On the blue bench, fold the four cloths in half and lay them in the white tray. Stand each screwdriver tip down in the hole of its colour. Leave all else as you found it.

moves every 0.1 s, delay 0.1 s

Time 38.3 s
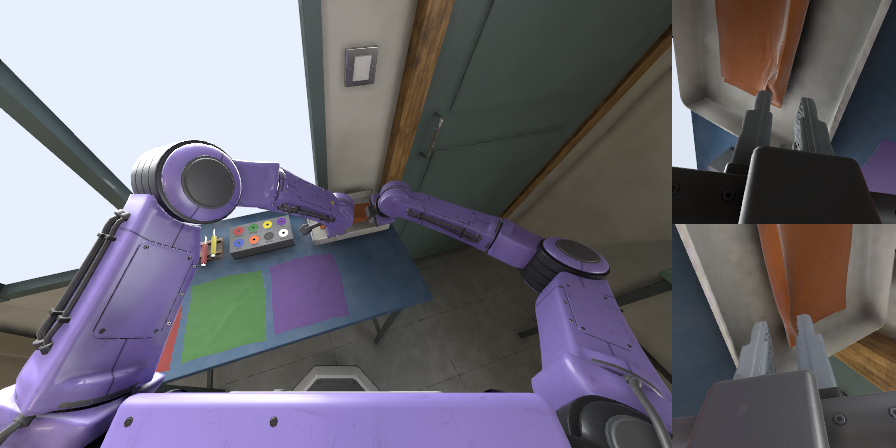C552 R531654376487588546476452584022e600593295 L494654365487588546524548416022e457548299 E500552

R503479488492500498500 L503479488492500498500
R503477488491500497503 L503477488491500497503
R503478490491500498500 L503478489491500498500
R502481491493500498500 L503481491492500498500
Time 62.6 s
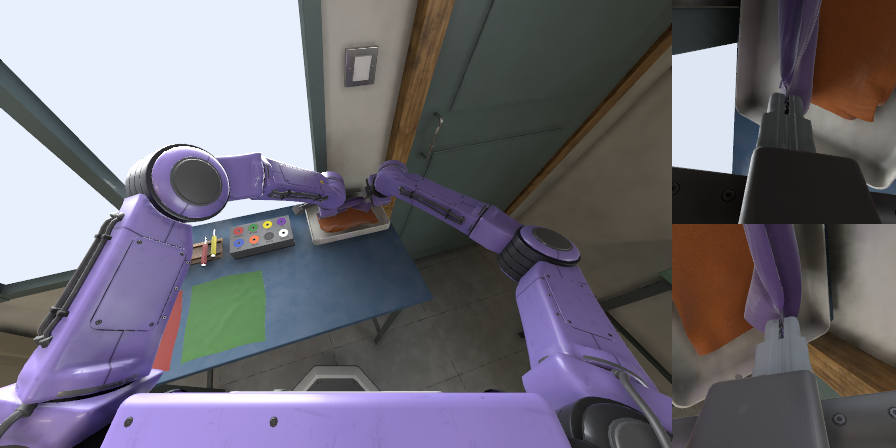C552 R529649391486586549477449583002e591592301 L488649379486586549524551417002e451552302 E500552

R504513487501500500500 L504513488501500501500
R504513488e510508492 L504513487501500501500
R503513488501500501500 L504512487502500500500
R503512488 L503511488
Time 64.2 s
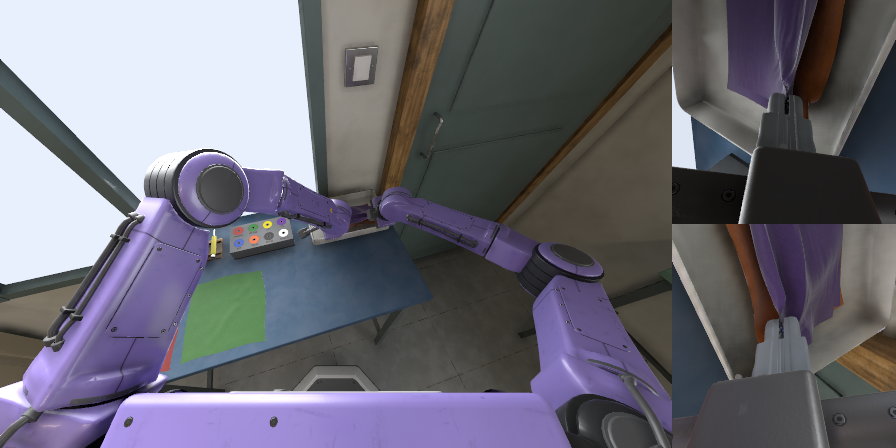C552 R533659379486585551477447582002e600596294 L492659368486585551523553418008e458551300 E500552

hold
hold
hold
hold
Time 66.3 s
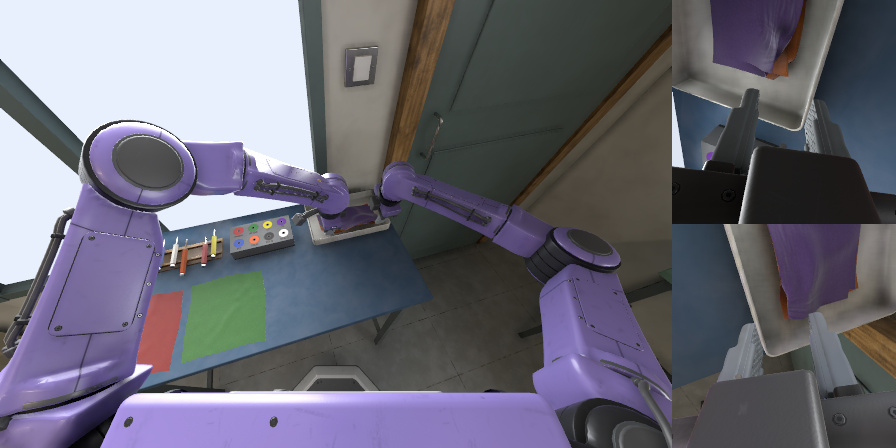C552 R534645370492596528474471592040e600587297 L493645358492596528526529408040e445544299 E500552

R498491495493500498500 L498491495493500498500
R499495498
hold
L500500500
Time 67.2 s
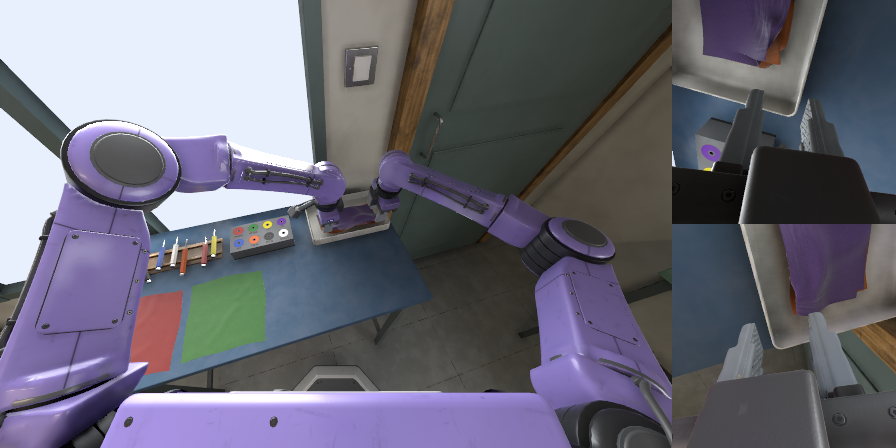C552 R533642368495598520473479594040e596584299 L492642357495598520527521406033e440544300 E500552

L504514525500500500489e508526510
L503516526
L502518525
L500519522
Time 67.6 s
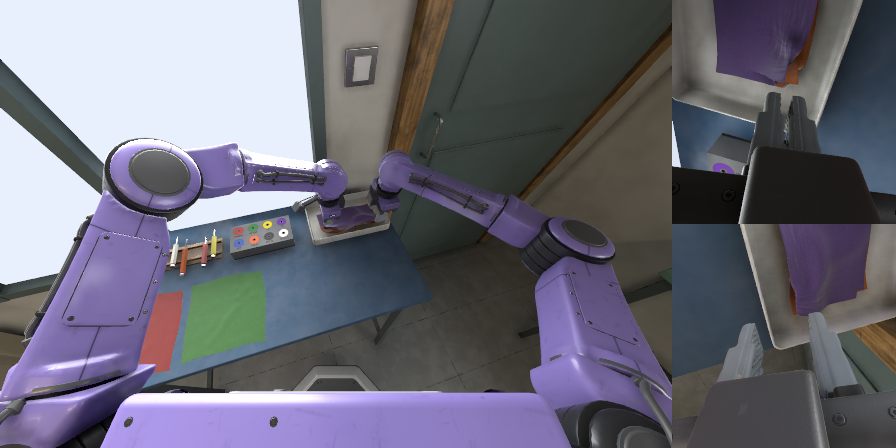C552 R533642368495598520473479594040e597584299 L493646365494598519527520406007e443552303 E500552

L498520519501500500493
L498520514
L499518509
L500516502
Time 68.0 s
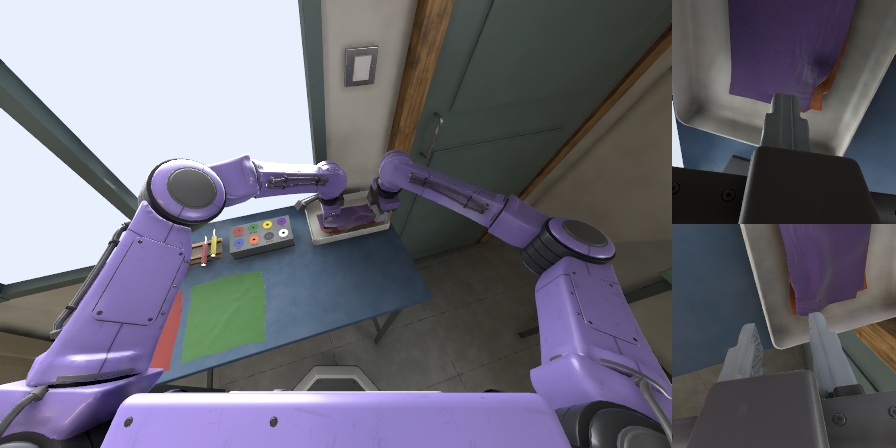C552 R533642368495598520473479594040e596584299 L492653372494598520527520406000e446561305 E500552

L501513496
L502510492
L503508491500500500500
L503505490
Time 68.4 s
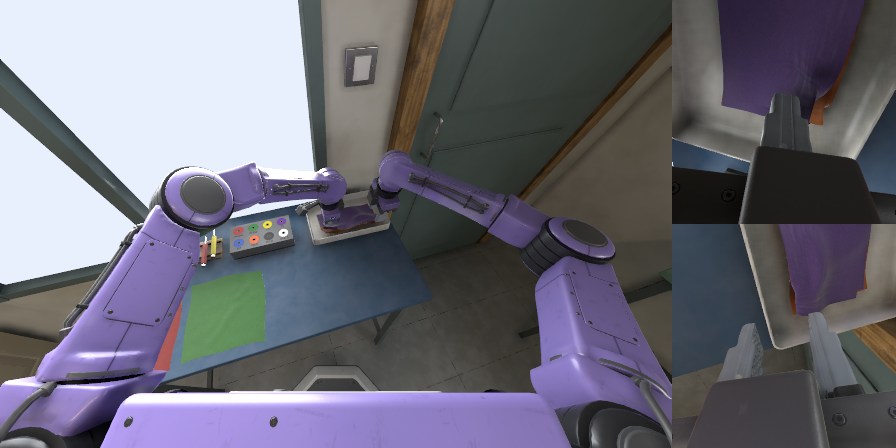C552 R533642368495598520473479594040e596584299 L493658372494598520527521406000e447564305 E500552

L503504490
L502504490
L502504491
L502505493
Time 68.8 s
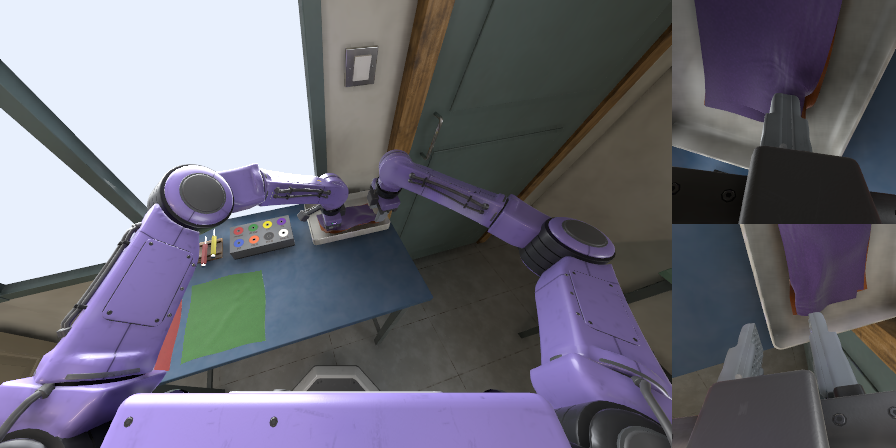C552 R533642368495598520473479594040e596584299 L494660368494598520527521406000e447563305 E500552

L502504494
L501501496
L501495497
L500486499e495492499
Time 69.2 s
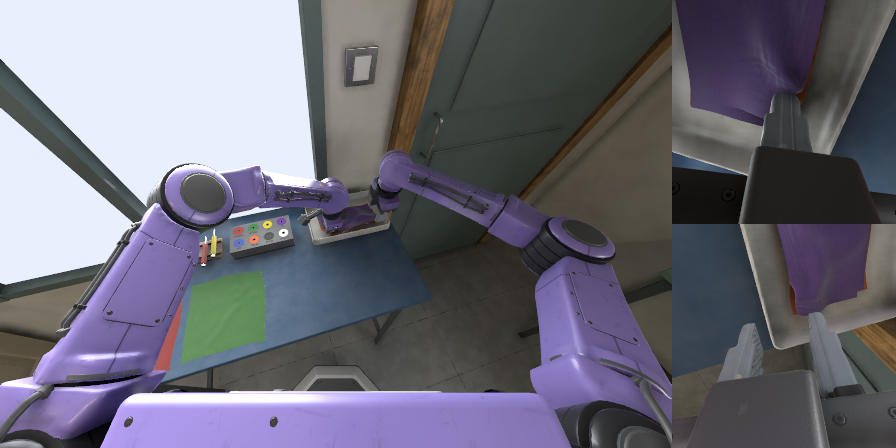C552 R533642368495598520473479594040e596584299 L494661366494598520527521406000e448562305 E500552

L500478499500500500519e493489499
L498473496
L497471492500500500517
L496470485
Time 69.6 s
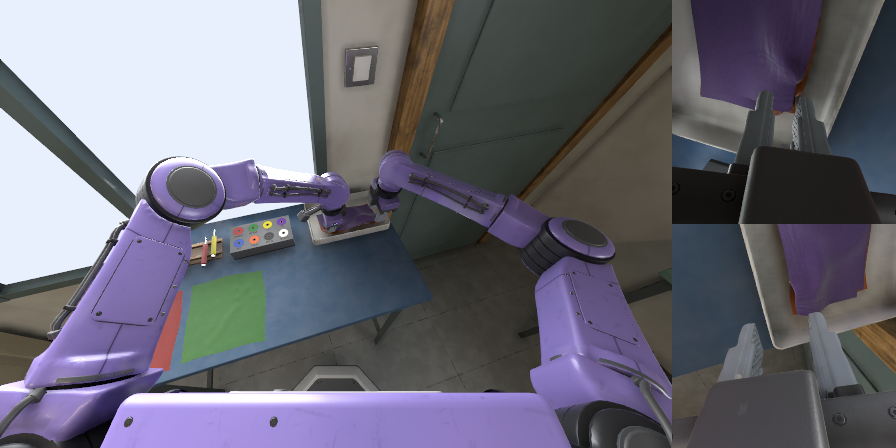C552 R533642368495598520473479594040e596584299 L494655365494598520527521406019e446558304 E500552

L494471481500500500507
L494474480
L494480482
L496487488
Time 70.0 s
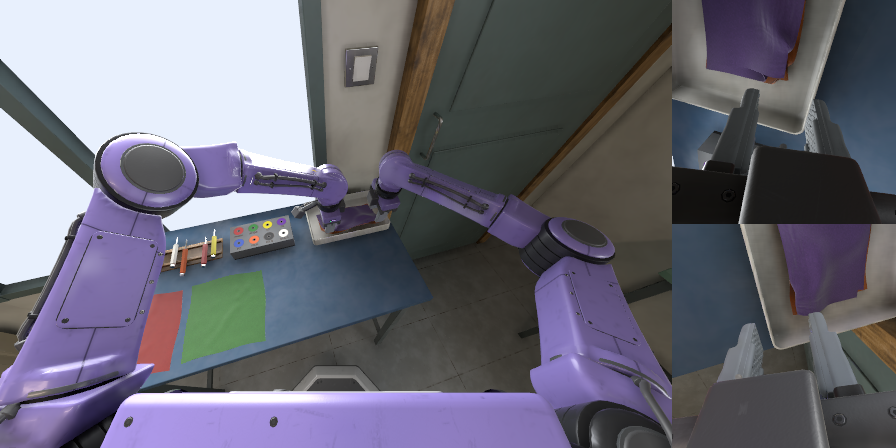C552 R533642368494598520473479594040e596584299 L493645360495598521527521406040e441548301 E500552

hold
hold
hold
hold
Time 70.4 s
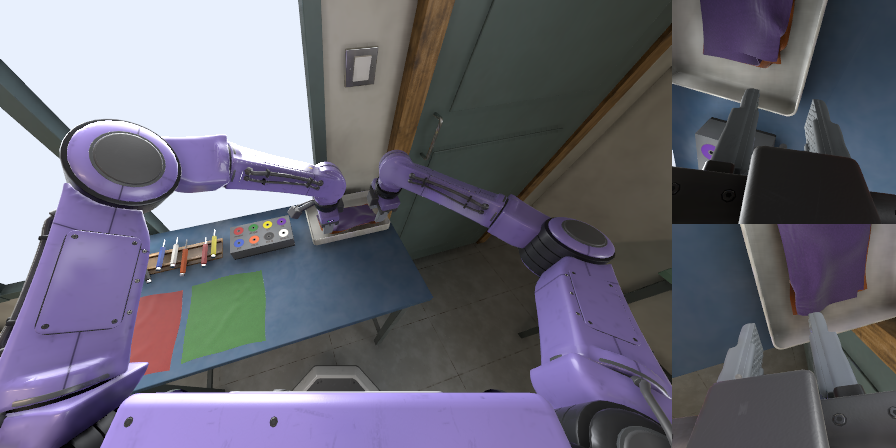C552 R533642368495598520473479594040e596584299 L492642357494598520527521406040e440544300 E500552

B500500507
B500500520
R498500500 L499500500 B500500538
L497500500 B500500553
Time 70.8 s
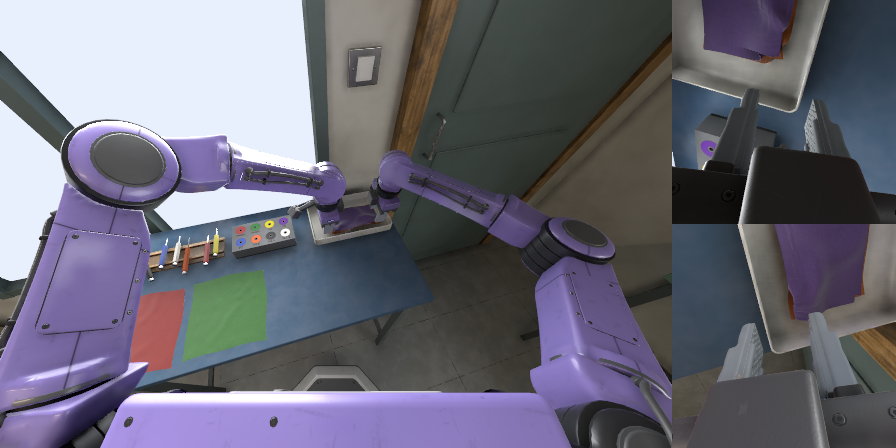C552 R532642368494598520473479594040e596584299 L492642357494598520527521406040e439544300 E500552

B500500564
R498499500 L497500500 B500500570
R499499500 B500500571
B500500567
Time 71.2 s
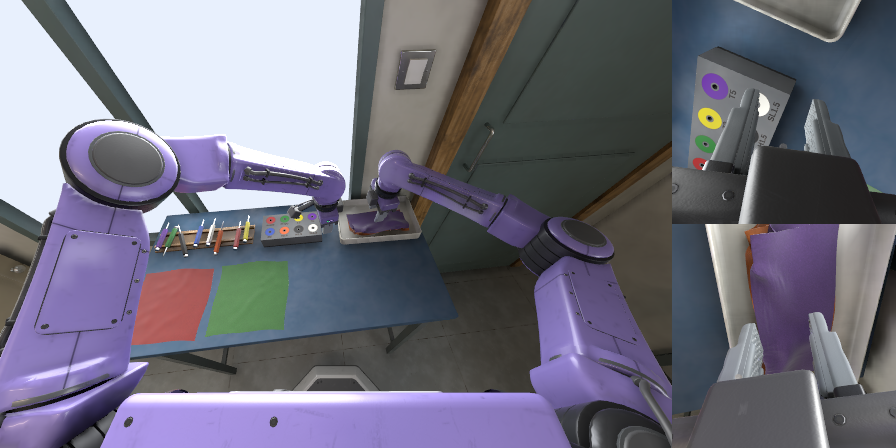C552 R532642368495598520473479594040e596584299 L491642356494598520527521406040e440544299 E500552

B500500559
B500500546
R501500499 B500500530
R502500499 L502499500 B500500513
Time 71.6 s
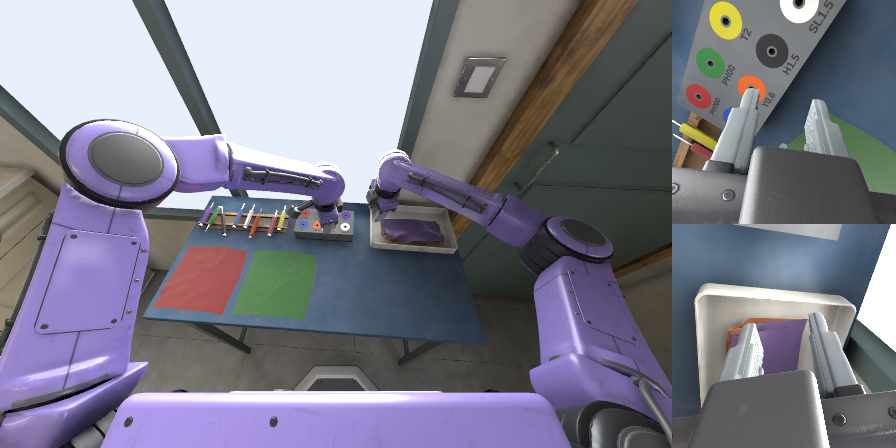C552 R532642368495598520473479594040e596584300 L491642357495598520527521406040e440544299 E500552

R504500499 L503499500
hold
hold
hold
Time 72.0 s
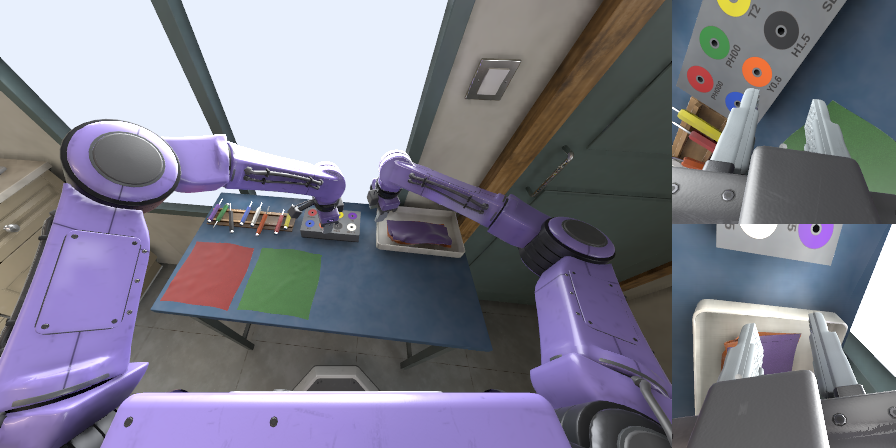C552 R533642368495598520473479594040e596584299 L492642357494598520527521406040e440544300 E500552

hold
R490500490499502500500 L490500495499502500500
R479500480498504500503 L479500489498504500503
R465500467497506500500 L464500482497506500500
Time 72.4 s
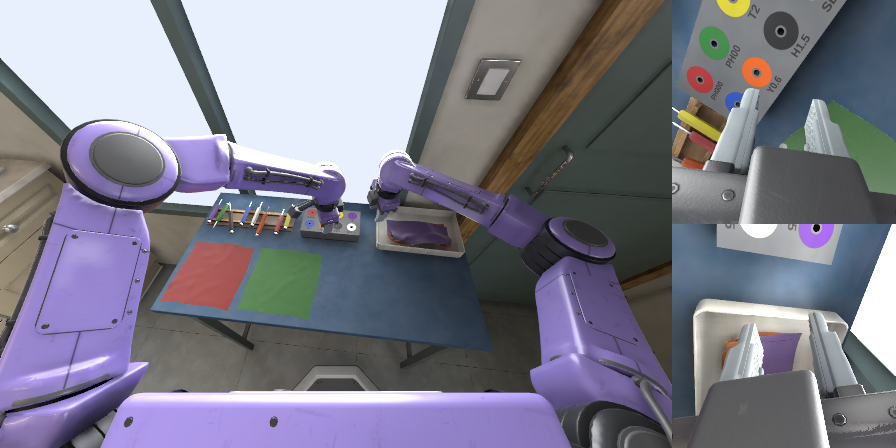C552 R532642368495598520474479594040e596584299 L491642356494598520526521406040e439544299 E500552

R456500459496508499504e486496507 L455500477496508499500
R452501454495509499500e480496510 L450501475495509499500e451492487
R451501454494509499505e475496511 L450502474494510500503e449497485
R453502456494510500500e473495511 L452502474494510500500
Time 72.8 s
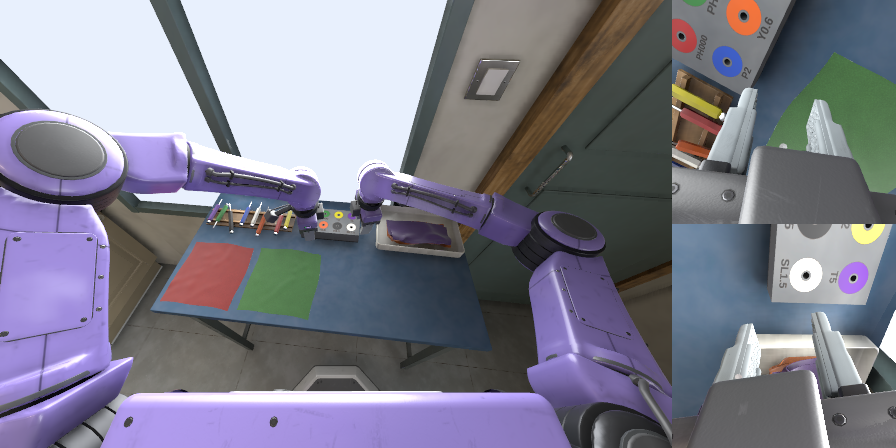C552 R519642354497599516482483597044e592582302 L477642349497599516518517403043e426540296 E500552

R455502458494510500500e470494511 L454502474494510500500
R458503460494510500500e469494510 L456503474494510500500
R460503462494510500504e471496508 L459504475494510500503
R463504465494510500500e470497507 L461504476494510500500
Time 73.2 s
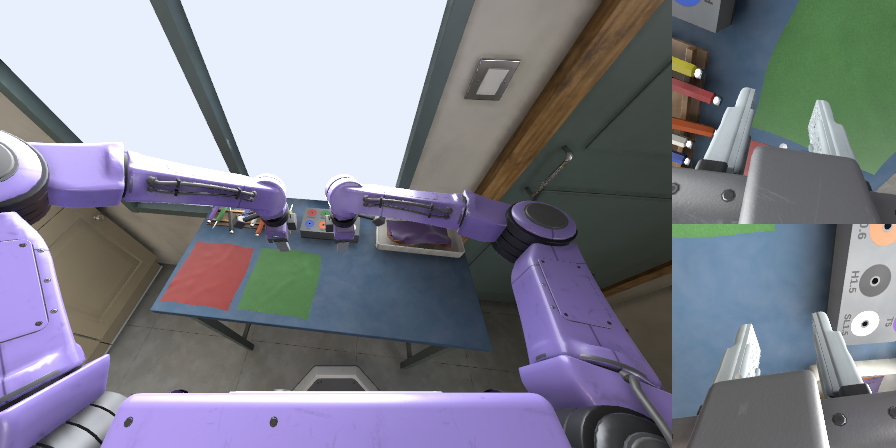C552 R502643339499600510494490599045e582580306 L461643340499599510506510401046e409540289 E500552

R465504468494510500500e469497506 L464505477494510500500
R468506471495510500500e472500504 L467506478494510500500
R470508473495509500500 L470508479495509501500
R474517477 L474517481497506501500e480512488
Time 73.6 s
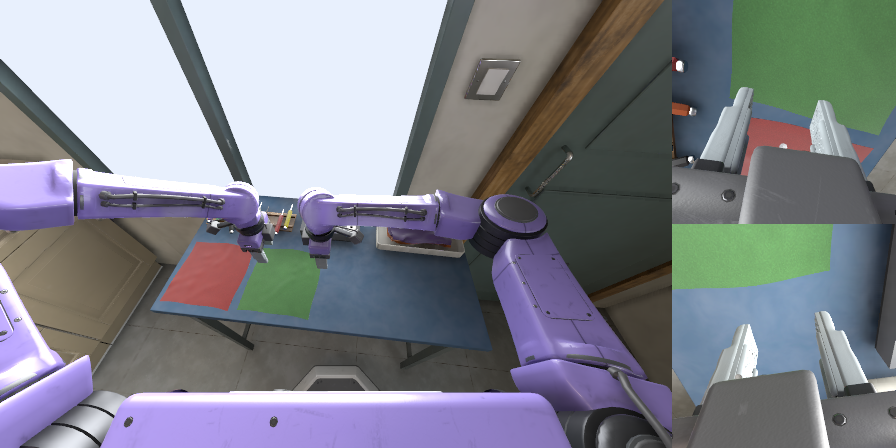C552 R490644327500600503507497600049e571579308 L447644331500600503493503400049e396542282 E500552

R479527482 L478527483498503501500e485516493
R485531487 L484531488499501500500
R489527492 L489527491
R494517495 L495518495
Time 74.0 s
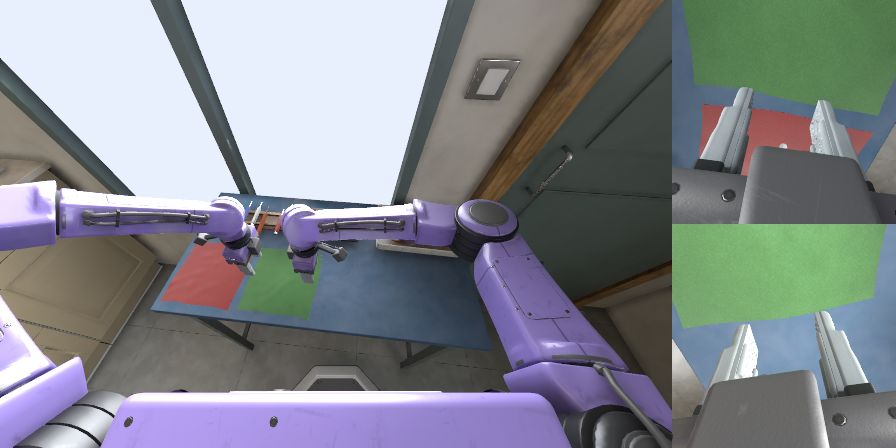C552 R482652320501600500512500599049e564583308 L439652325500600500488500401049e390547279 E500552

hold
hold
hold
hold
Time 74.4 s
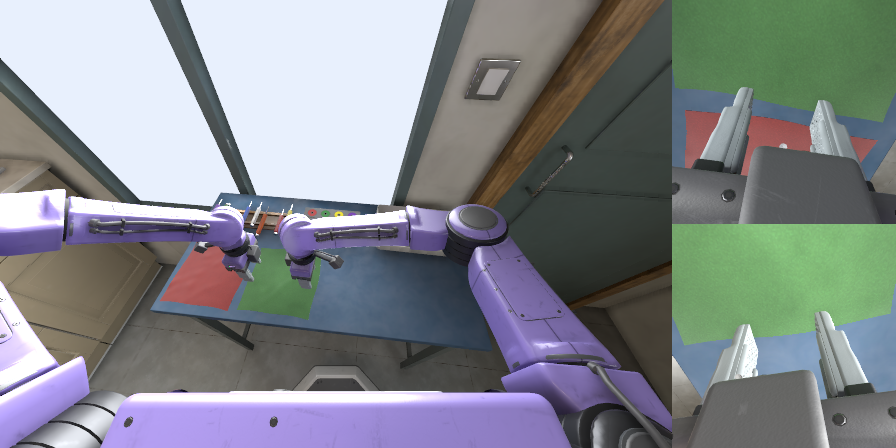C552 R480657319500600500512500599049e562585308 L438657324500600500488500401049e390549280 E500552

R500505500 L500505499
R500510499500501500500 L500510499
R501516497 L500516498
R501518497 L501518498
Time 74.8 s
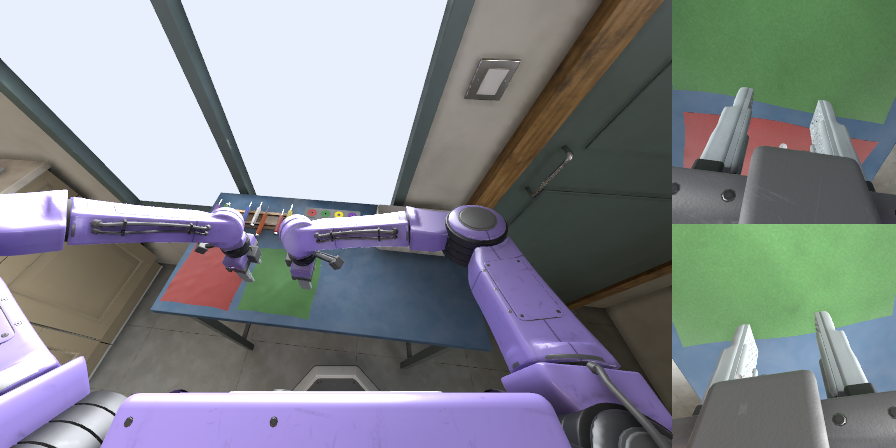C552 R480658319500600500512500599049e562586308 L438658324500600500488500401049e390549281 E500552

R500517498e499512498 L501516498
R500513499 L500513498
R500509499 L500509499
R500506500 L500507500
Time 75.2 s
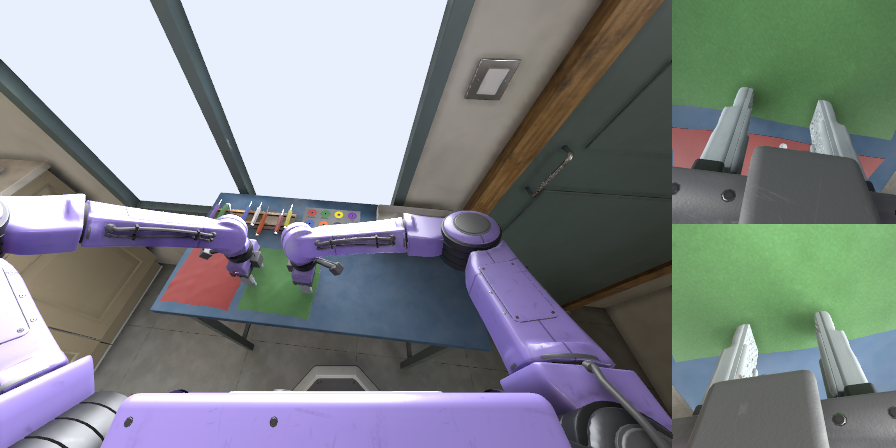C552 R480664318500600500512500599049e561589307 L438664323500600500488500401049e392551283 E500552

R500504500 L500504500500501500500
hold
hold
hold
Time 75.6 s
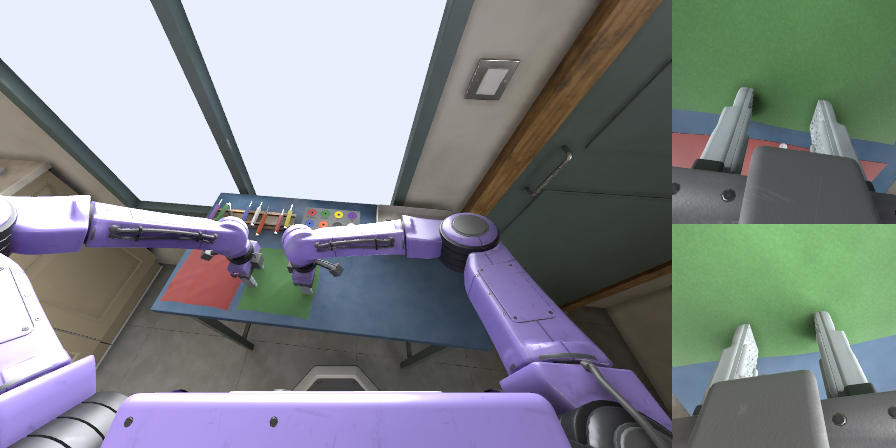C552 R480665318500600500512500599049e561590307 L438665324500600500487500401049e392552284 E500552

R500502500500500500495 L500503500500500500495
hold
hold
hold
R500502501500500500495 L500503500500500500495
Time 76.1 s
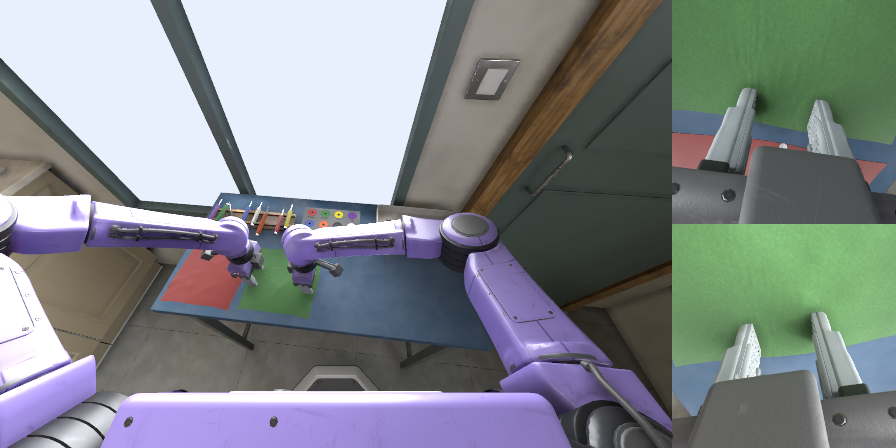C552 R480665318500600500512500599044e561590307 L438665324500600500487500401044e392552284 E500552

hold
hold
hold
R500502501500501500494 L500503501500500499494
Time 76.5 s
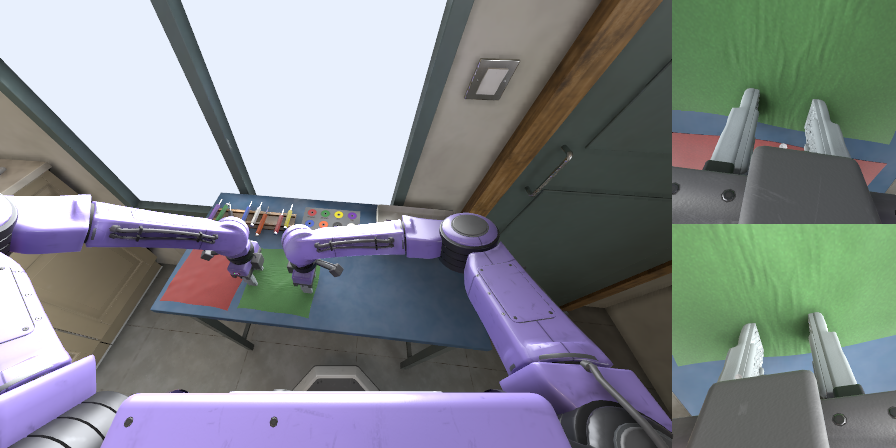C552 R480665318500600500512500599039e561590307 L438665323499600500487500401040e392552284 E500552

hold
hold
R500502501500500500500
R500502501500500500495 L500503501500500500494
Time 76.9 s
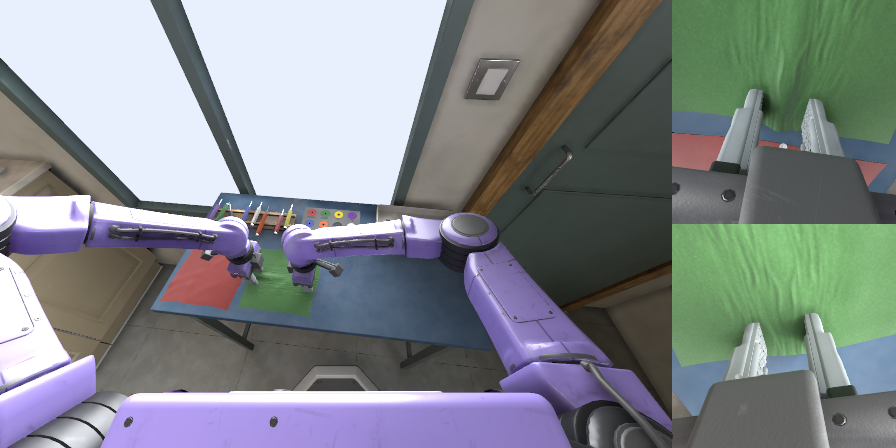C552 R480665318500600500513500599034e561590307 L438665324500600500487500401034e392552284 E500552

hold
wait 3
R500500501 L500501501
hold
hold
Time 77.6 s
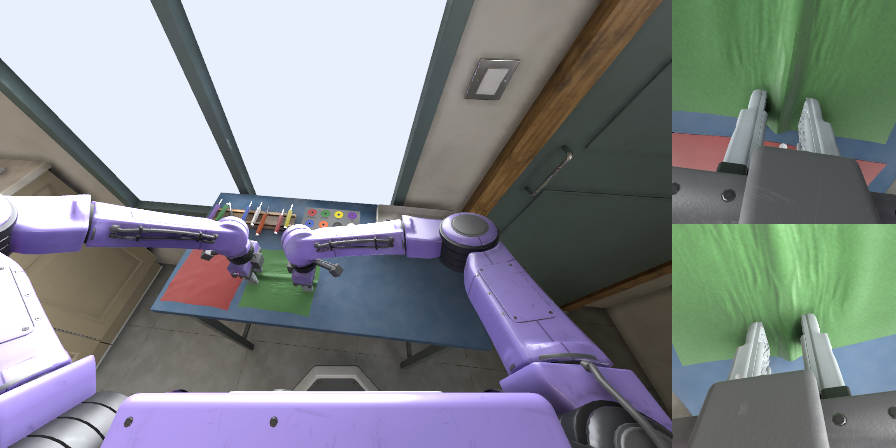C552 R480665318500600500513500599029e561590307 L438665323500600500487500401029e392552284 E500552

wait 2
R500502501 L500502501
R501503501500500500495 L500503501500500500496
hold
R501503502
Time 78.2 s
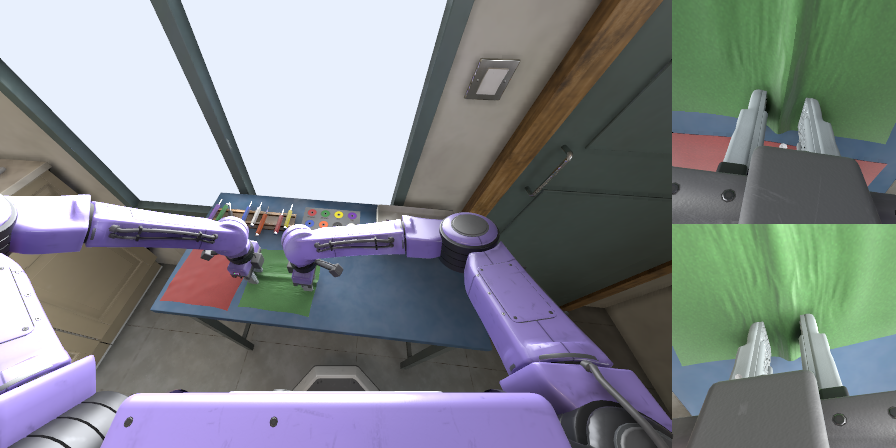C552 R480665318500600500513500599024e561590307 L438665324500600500487500401025e392552284 E500552

hold
R501503502500500500495 L500504500500500500494
hold
R501503501500500500493 L500504501500500500493
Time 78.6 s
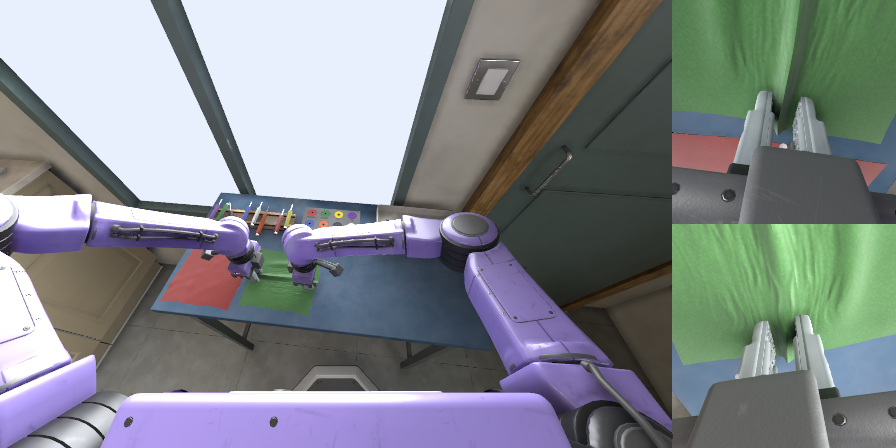C552 R480665318500600500513500599019e561590307 L438665324500600500487500401020e392552285 E500552

hold
R500503501500500500495 L500504501500500499494
hold
L499504501500500500495
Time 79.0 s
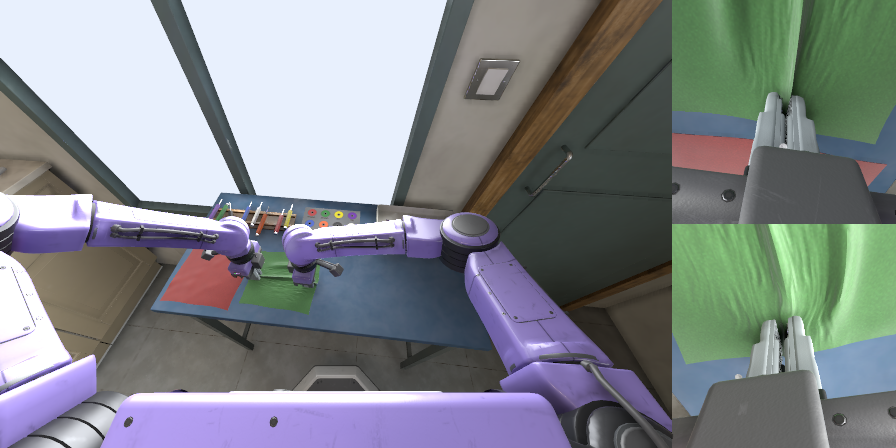C552 R480665318500600500513500599008e561590307 L438665324500600500487500401006e392552285 E500552

hold
hold
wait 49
R501500501 L499500500
R501496501 L499497500
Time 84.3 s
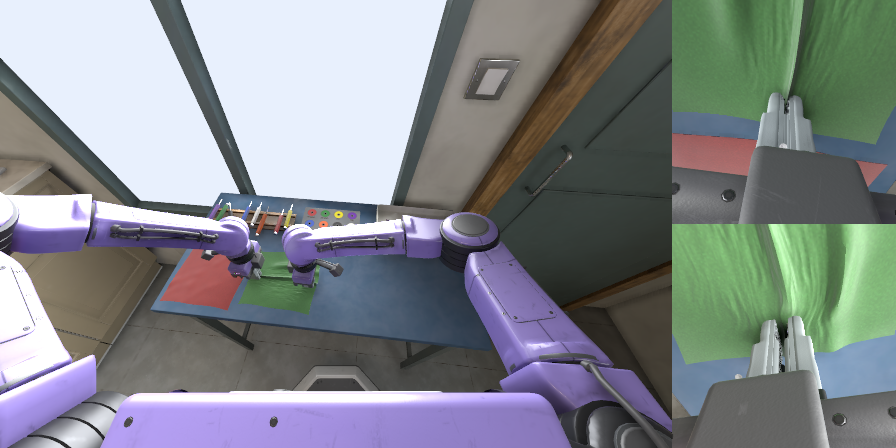C552 R480665318500600500513500599008e561590307 L438665324500600500487500401002e392552285 E500552

R500490501 L499491500
R500484500500500500495 L500484500
R500479499e501489502 L500478500
R500476499e502488502 L501475500
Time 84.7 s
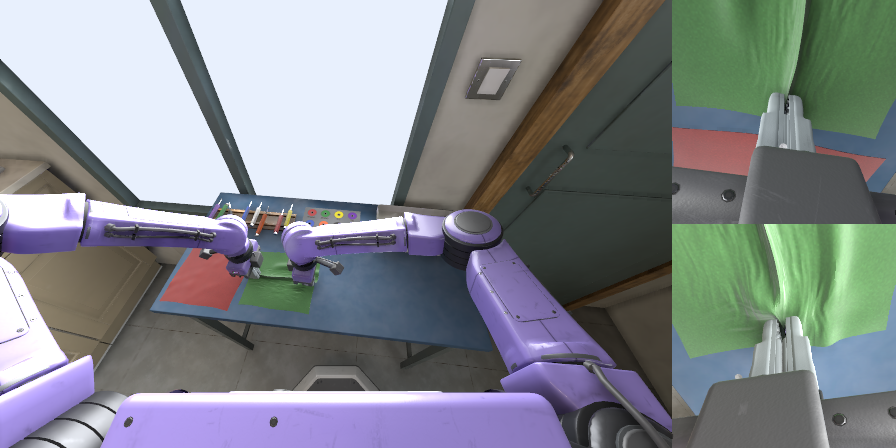C552 R480662318500600500513500599002e562588307 L438662323500600500488500401002e392550282 E500552

R500474500e501486502 L500474500
R501472500501500500500e501483502 L500472501501500499500
R502469501503500499500e504483501 L501470501502500499500
R503467501504500499500 L502467501503500499500e492488483
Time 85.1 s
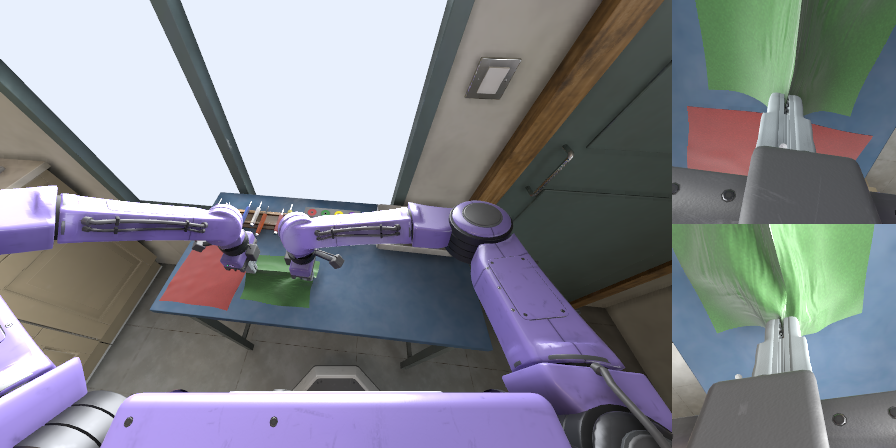C552 R480653318500600501513500599002e563583308 L438653323500600501488501401002e390546278 E500552

R504464503504500499500 L504464502504500500500e493488482
R504463504504500499500 L505462503505500500500
R504462504504500499500 L505462504505500500500
R505464503504500499500 L505464504504500500500
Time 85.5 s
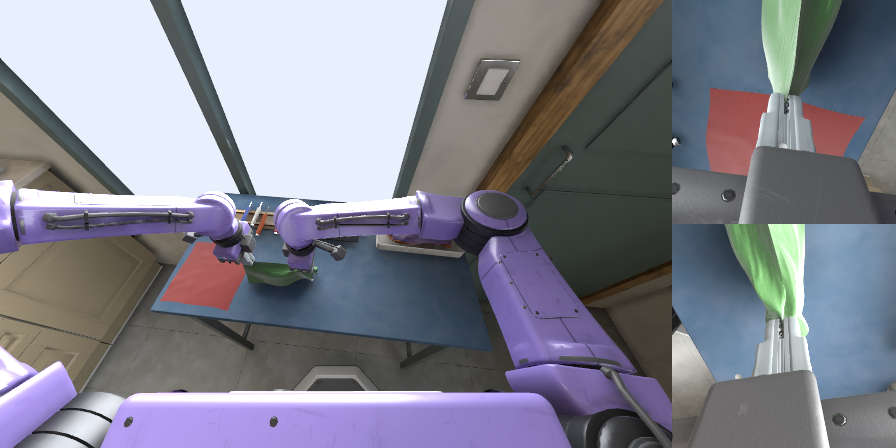C552 R481641319500600505513495599002e564576308 L439641324501600506488506401002e387542271 E500552

R505470502503500499500 L504470503
R504477502502500499500 L503477502502500500500
R502487502 L502487502
hold
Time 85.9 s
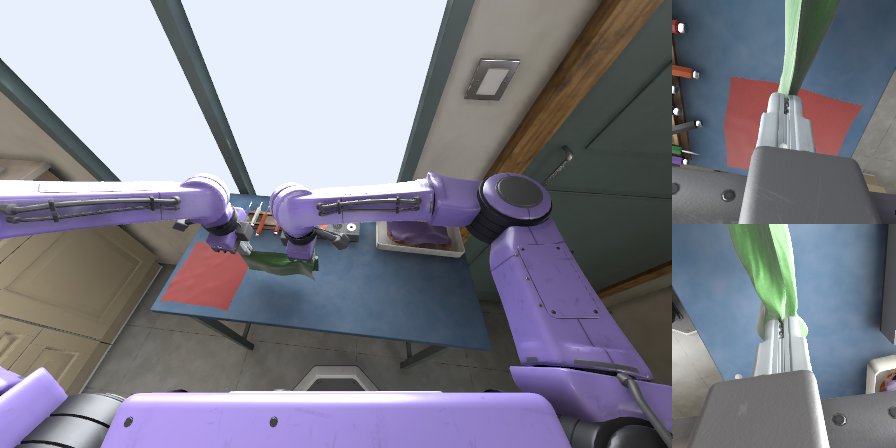C552 R483630320501600510512490599002e566567308 L441629325501600510488510401002e387537267 E500552

R500499500
L500500500
hold
hold
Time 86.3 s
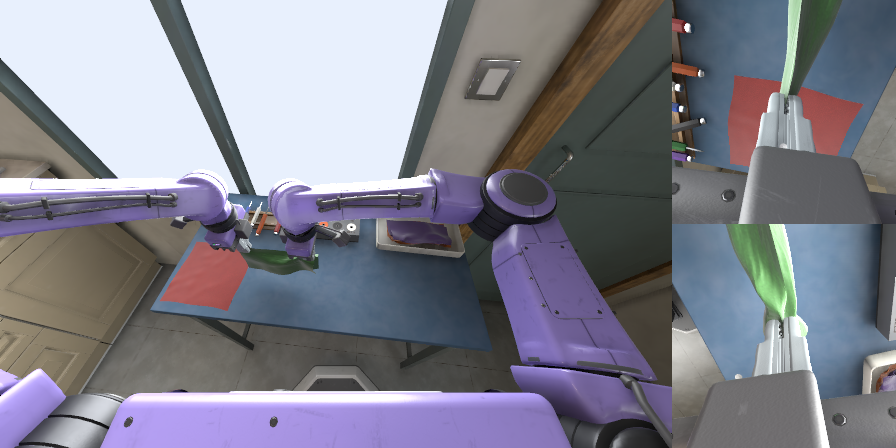C552 R483628320502600510512490599002e566566307 L441628326501599510488510401002e387537266 E500552

hold
hold
R501500500
hold
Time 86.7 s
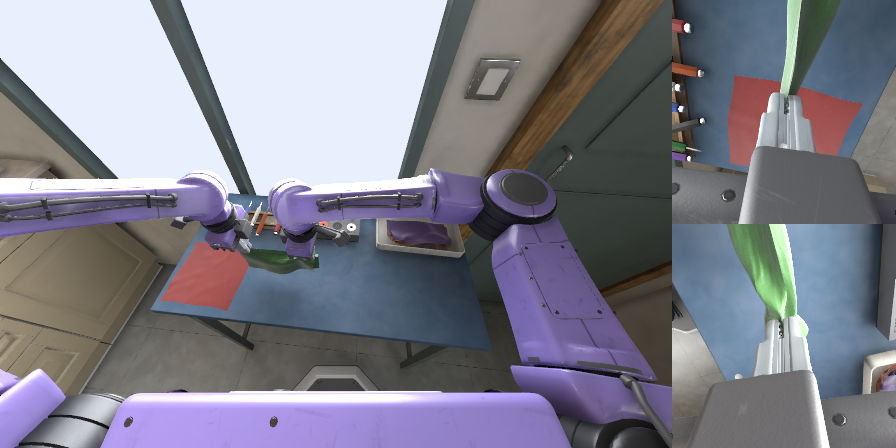C552 R483628320502600510512490599002e566566308 L441628325501599510488510401002e387537266 E500552

hold
hold
hold
hold
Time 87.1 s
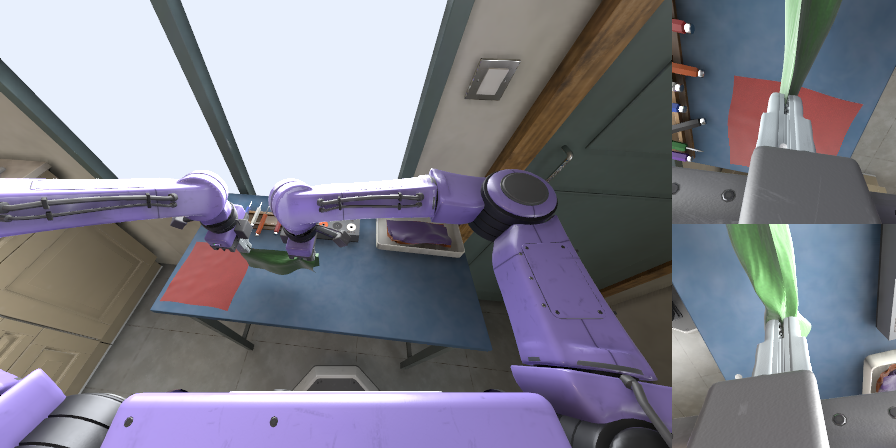C552 R483628320501600510512490599002e566566308 L441628326501599510488510401002e387537266 E500552

hold
B500500497
B500500487
B500500471
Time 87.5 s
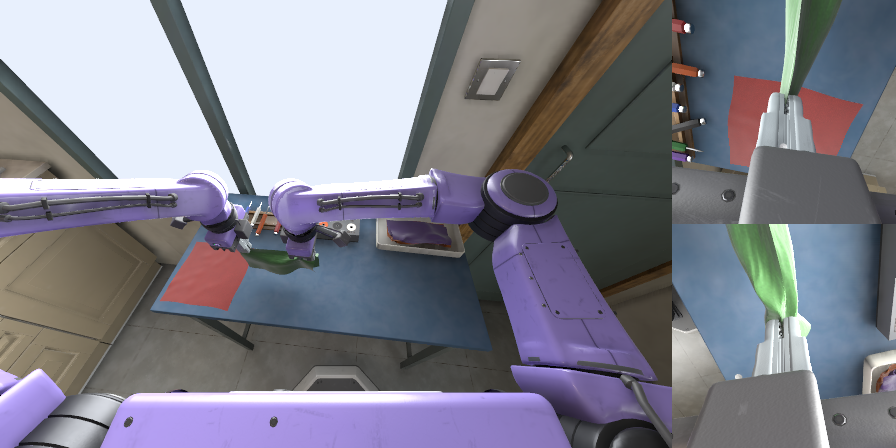C552 R483628320501600510512490599002e566566308 L441628326501599510488510401002e387537266 E500552

R502500500 B500500454
L502500501 B500500441
L503500501 B500500432
R502500500 B500500429
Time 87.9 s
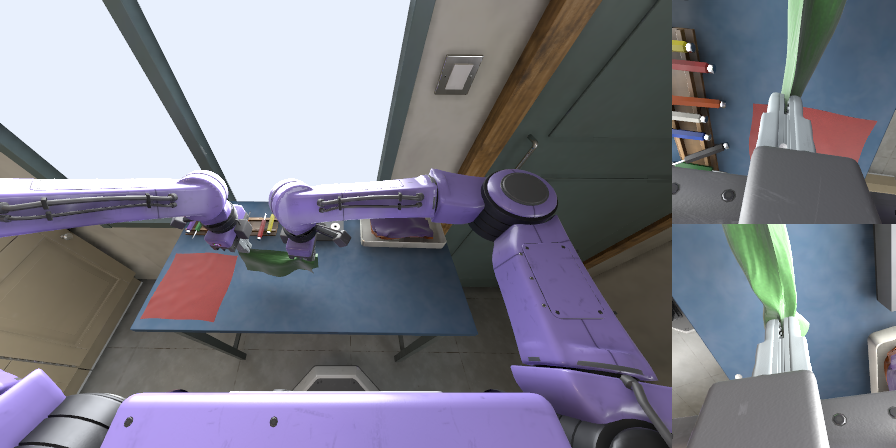C552 R484628320502600510512490599002e566566307 L441628326501599510488510401002e387537266 E500552

L501499500 B500500431
B500500439
B500500450
L499500499 B500500464
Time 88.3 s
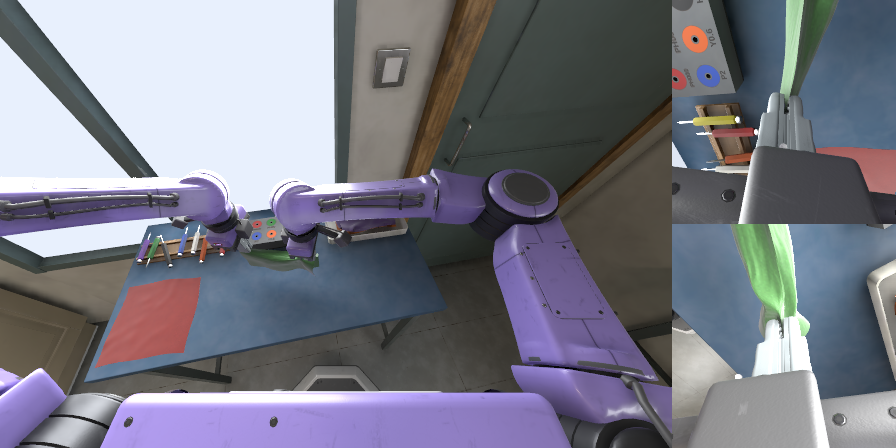C552 R484628320501600510512490599002e566566307 L441628326501599510488510401002e387537266 E500552

R499500500 L498500499 B500500481
R498500500
L497500499
hold
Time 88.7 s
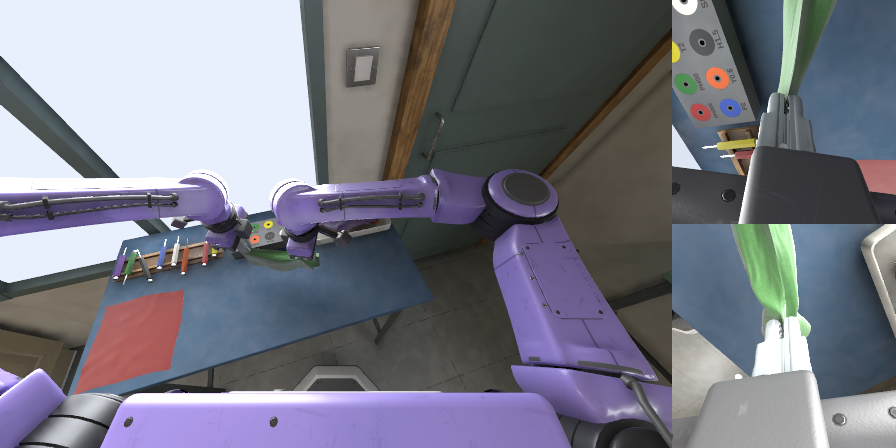C552 R483628320501600510512490599002e566566307 L441628326501599510488510401002e387537266 E500552

hold
hold
hold
hold
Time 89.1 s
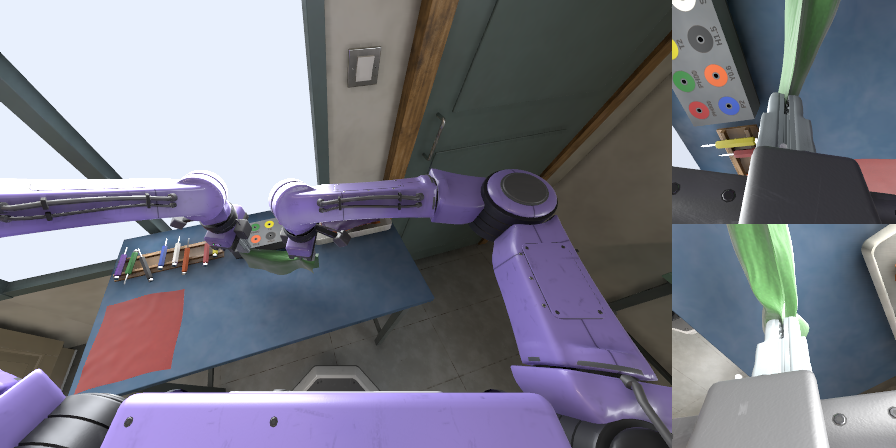C552 R483628320501600510512490599002e566566308 L441628325501599510488510401002e387537266 E500552

R506499506501499500500 L506499503501499500500
R513498513502497500500 L513498508502497500500
R522497523503495500500 L522497514503495500500
R528496529503494500500e524507498 L528496518503494500500
